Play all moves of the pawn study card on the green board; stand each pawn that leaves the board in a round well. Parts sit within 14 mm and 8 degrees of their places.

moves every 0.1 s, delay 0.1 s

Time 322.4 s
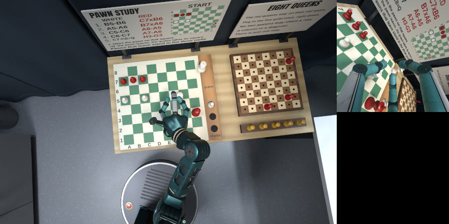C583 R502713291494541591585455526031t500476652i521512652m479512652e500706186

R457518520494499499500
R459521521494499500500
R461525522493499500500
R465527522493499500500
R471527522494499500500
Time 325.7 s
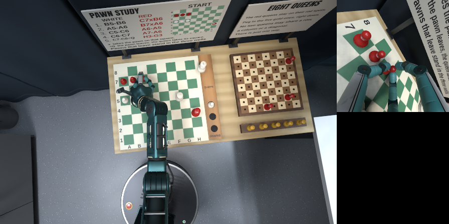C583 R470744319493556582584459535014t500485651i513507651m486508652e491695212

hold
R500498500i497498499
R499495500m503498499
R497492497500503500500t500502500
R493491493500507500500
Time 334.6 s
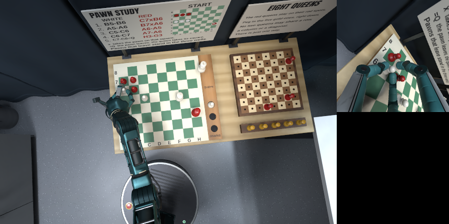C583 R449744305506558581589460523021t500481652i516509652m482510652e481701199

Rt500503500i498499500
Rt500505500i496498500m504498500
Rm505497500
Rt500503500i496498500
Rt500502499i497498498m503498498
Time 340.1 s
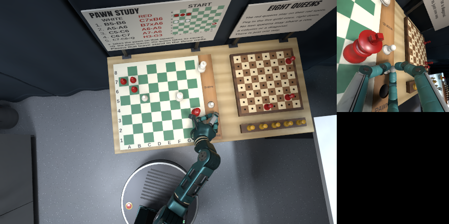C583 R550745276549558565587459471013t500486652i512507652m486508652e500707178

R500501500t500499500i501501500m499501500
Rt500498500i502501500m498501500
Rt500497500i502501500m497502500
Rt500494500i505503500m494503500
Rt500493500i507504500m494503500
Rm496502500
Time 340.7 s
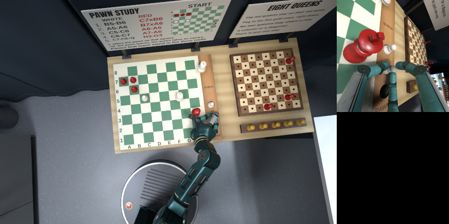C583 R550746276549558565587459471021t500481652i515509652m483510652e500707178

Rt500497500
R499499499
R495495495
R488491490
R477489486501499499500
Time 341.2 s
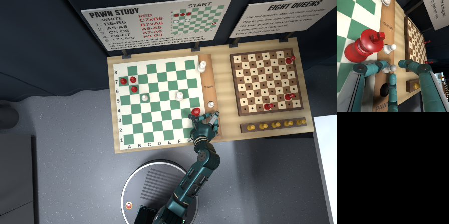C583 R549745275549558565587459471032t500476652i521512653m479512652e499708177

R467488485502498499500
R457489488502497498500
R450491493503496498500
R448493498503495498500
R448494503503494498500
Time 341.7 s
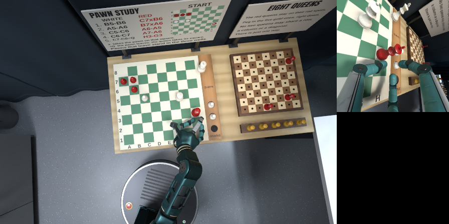C583 R529739268547555569587458474032t500476652i521512653m479512652e491709164

R448495509503492498500
R449495512503489499500
R450495516502487500500
R452496520500485500500
R453497523499483501500
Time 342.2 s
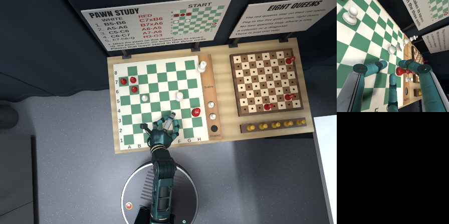C583 R501735274537550579589456486032t500476652i521512653m479512652e491709160

R455497526499482501500
R458497528498481501500
R461497531497481501500
R463498535497481501500
R466500538497482500500
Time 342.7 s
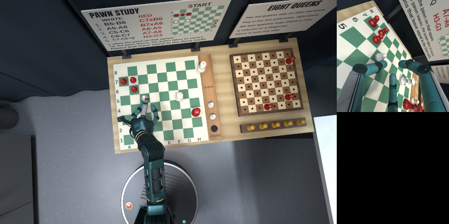C583 R475734288509552585589457517032t500476652i521512653m479512652e491708178

R472502538497485500500
R479504536497488500500
R487505528498493501500
R494506519499497501500
R499504510500499500500
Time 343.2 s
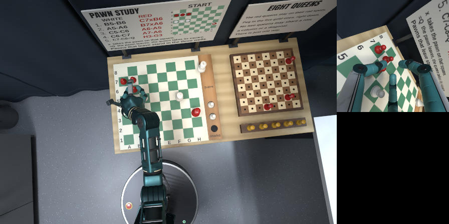C583 R461736307488556582582459540032t500476652i521512653m479512652e488701202

R500501503
hold
hold
R499506506
R499512513
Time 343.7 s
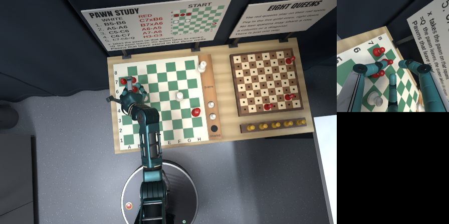C583 R460737310487556582581459541032t500476652i521512653m479512652e488699204

R498514515
R498513513
R499509510
R499505507
R500503503
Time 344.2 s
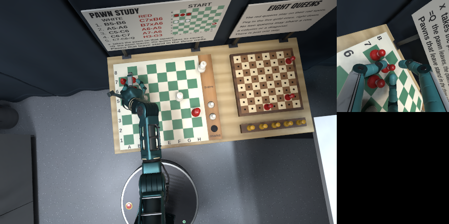C583 R460743317488556582581459541032t500476652i521512653m479512652e487695211

hold
hold
hold
Rt500506500i495497500m505497500
Rt500510500i491495500m509495500
Rt500503499i496498499m504498499
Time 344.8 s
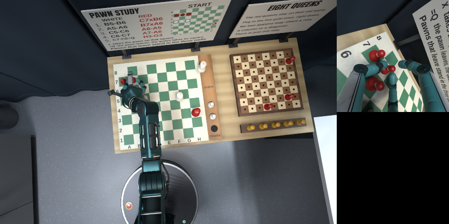C583 R460744318488556582581459541027t500479653i519511653m481511653e487694212

Rt500501500i498499500m501499500
Rt500503500i497498500m503498500
Rt500504499i496497498m504497498
Rt500501500i498499500m501499500
Rt500501499i498499499m502499499
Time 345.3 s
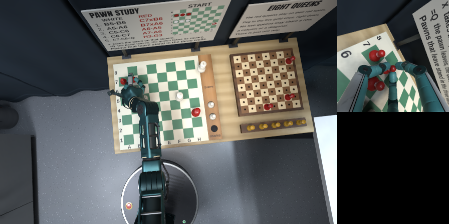C583 R460744317488556582581459541014t500485652i513507652m486508652e487694212

Rt500503499i497498499m503498499
hold
R500498500
R500495500
R499492499501502500500
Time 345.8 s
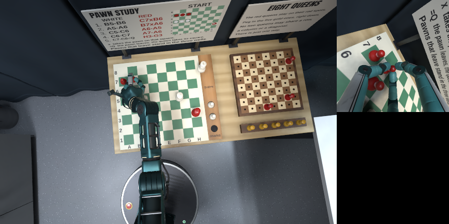C583 R460743317487556582581459541013t500485652i512507652m487508652e487694212

R497489497503507500500
R495489495504512500500
R494491494505515500500
R494492494505516500500
R493494493505517500500
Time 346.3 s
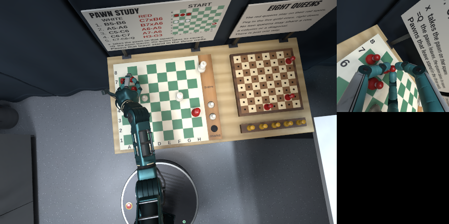C583 R458738316504551586587457522013t500485652i512507652m487508652e484698206

R491495490505516499500
R487497485504514499500
R487498484501506500500
R490503485497495501500
R493506489494487501500
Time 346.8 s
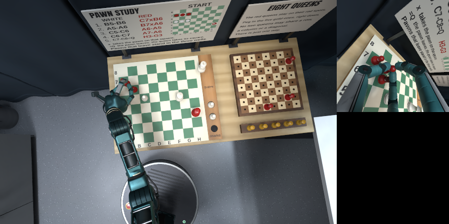C583 R453736309521547586590456502013t500485652i512507652m487508652e479701198

R496509492493484501500
R496510494494485501500
R497511495496488501500
R498510497497492500500
R499509498
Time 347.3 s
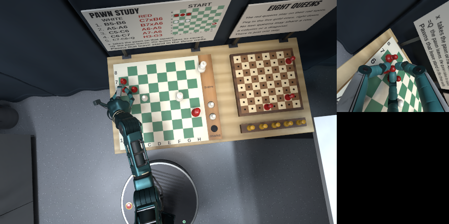C583 R450742305499555583586458529013t500485652i512507652m487508652e482702198

R500506500
R500503500
hold
hold
R500501500t500501499i499499499m501499499
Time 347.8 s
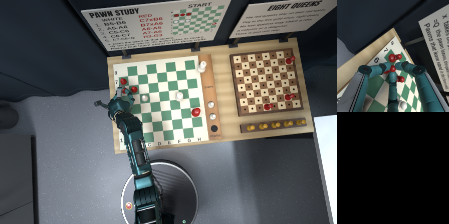C583 R449744304498556583586458530013t500485652i512507652m487508652e483702198

Rt500501500i500500501m501500500
R500501500t500499500i501500500m499501500
Rt500498500i501501500m498501500
Rt500497500i502501499m497501500
Rt500497500i503502500m497502500
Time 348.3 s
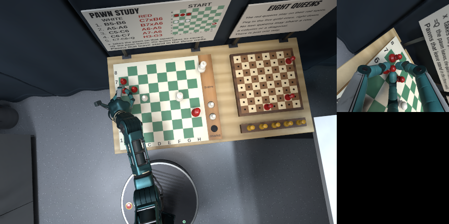C583 R449744304498556583586458530016t500484652i514508652m486508652e483702198

Rt500493500i506504500m494503500
hold
Ri504503500
hold
R501497497
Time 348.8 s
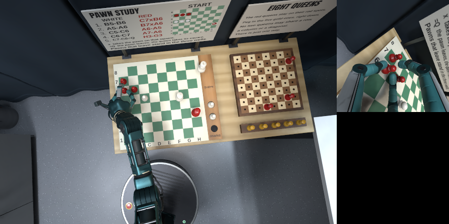C583 R449744304498556583586458530030t500476652i520512652m480512652e483702198

R501492491
R505488484
R512484479500501500500
R523484476499502500500
R534487475499502500500
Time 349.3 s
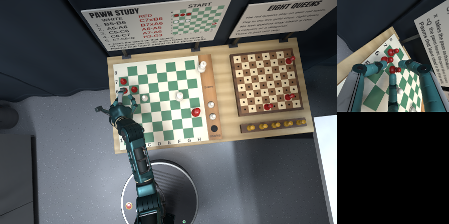C583 R453738297499557582586459530031t500476652i521512652m479512652e485704192

R538491478499502500500
R536495483499502500500
R529500491500502500500
R519505500
R510507504
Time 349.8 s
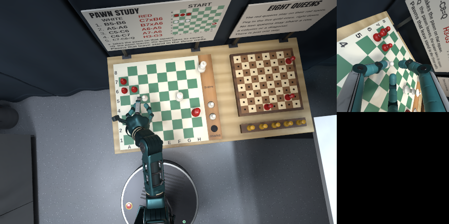C583 R471735288501557582587459528031t500476652i521512652m479512652e490707181

hold
hold
hold
R500506506
R500512513
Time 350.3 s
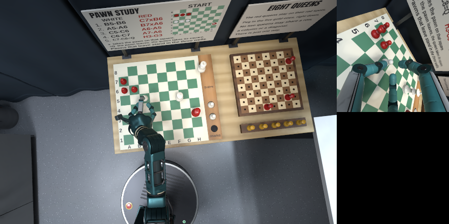C583 R473737289501557582587459527031t500476652i521512652m479512652e491707181

R500514515
R500512513
R501509509
R501506506
R500503503
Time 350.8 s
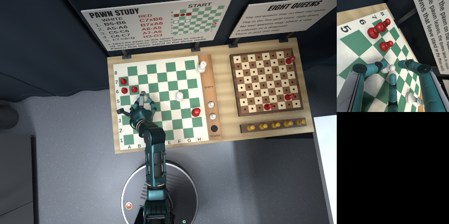C583 R473743296501557582587459527031t500476652i521512652m479512652e490706187

hold
hold
Rt500501500i498499500m501499500
R500500500t500507500i493496500m506496500
Rt500502500i499499500m501500500
Rt500502499i496498498m504498498
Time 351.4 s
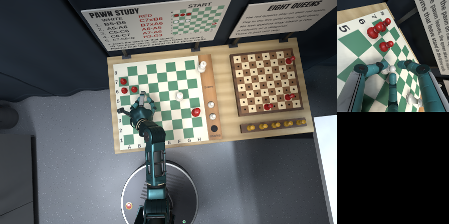C583 R473744296501557582587459527024t500480652i517510652m482510652e490706188

Rt500502500i497498500m502499500
Rt500503501
Rm502499501
Rt500504500i497498500m503498500
Rt500504500m503498500
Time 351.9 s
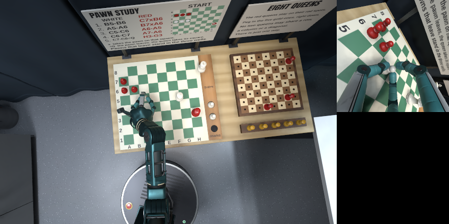C583 R473744296501557582587459527018t500483653i514508652m485509652e490706188

Rt500503499i497498499m503499499
Rt500502498i496498498m503498498
R500497500t500504498i495497498m504497498
R500494502
R499492507500499500500i497498499
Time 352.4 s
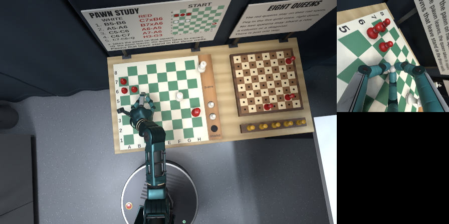C583 R473743296501558582587459527012t500485652i512507652m486508652e490706188

R499492512500497500500t500503499
R499495517499495500500
R499499521499494500500
R499504518500495500500
R499507512500496500500
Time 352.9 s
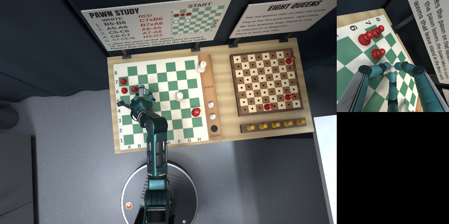C583 R472741305495558581585459534012t500485652i512507652m487508652e491703197

R500507506
R500505502
R500503500
hold
hold
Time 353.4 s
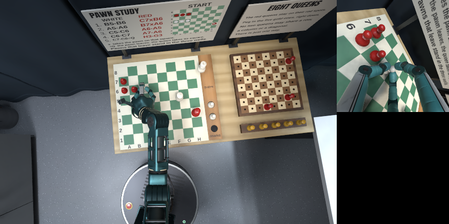C583 R472744307493558581584459536012t500485652i512507652m487508652e491701201

hold
R500501500t500502500m503498499
Rt500501500i499500500m501499500
R500501500t500499500i501500500m499500500
Ri501501500m499501500
Rt500498500i502501500m498501500
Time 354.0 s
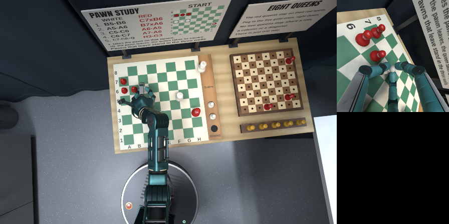C583 R472744307493558581584459536014t500485652i513507653m486508652e491701201

R500501500t500497500i502501500m497502500
Rt500493500i506504500m494503500
Rt500493500i507504500m493504500
Rm496502500
hold
R500497497
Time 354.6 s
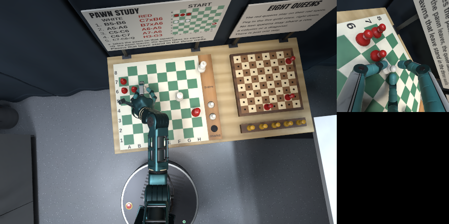C583 R472744307493558581584459536030t500477652i520511653m479512652e491701201

R500493492
R496488487500501500500
R489484482
R479484482501502500500
R467487484501503500500
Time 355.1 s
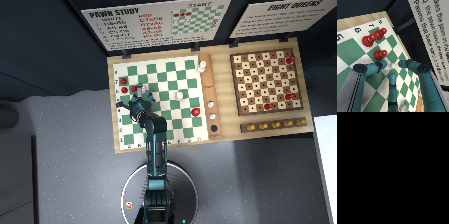C583 R470739302494558581584459536031t500476652i521512653m479512652e490703195

R461491488500503500500
R463495492500503500500
R472500498
R483504504
R492505505
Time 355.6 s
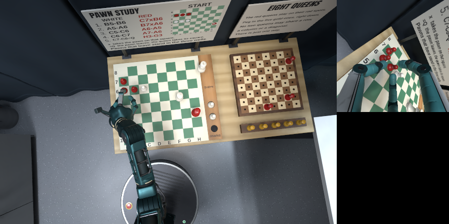C583 R452735296498558582586459531031t500476652i521512653m479512652e485704191

R497503502
hold
hold
R500506507
R500513514
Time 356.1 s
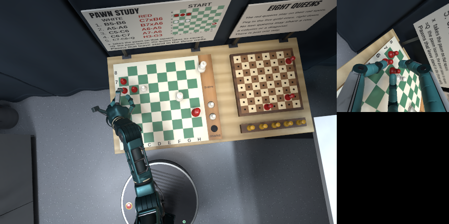C583 R450737297498558582586459531031t500476652i521512653m479512652e484704192

R499514515
R499512513
R500509509
R500506506
R500503503
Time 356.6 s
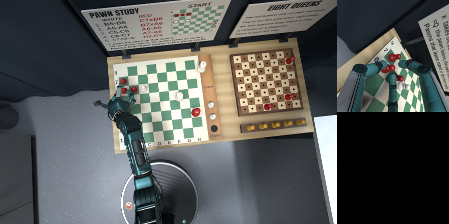C583 R449743304498558582586459531031t500476652i521512653m479512652e483702199

hold
hold
hold
Rt500506500i495497500m504498500
Rt500510500m509495500
Rt500505500i495497500
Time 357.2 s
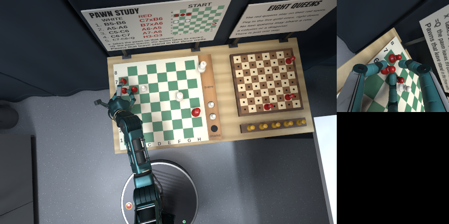C583 R449744305498558582586459531030t500477652i520512653m480512652e482701200

Rt500505500i495497500m504498500
Rt500502499i497498499m501499499
Rt500504498i496498497m502499498
R500499500m503498498
R500496499t500504499i497498499m504497498
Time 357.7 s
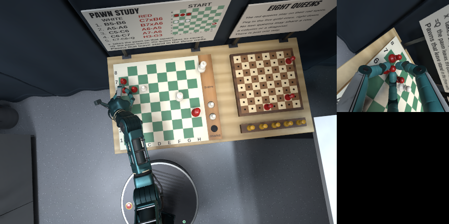C583 R449744305498558582586459531014t500485652i513507652m486508652e482701200

R501493496i498499500
R501492490
R502494483i498499499
R503497478500499500500
R502501479
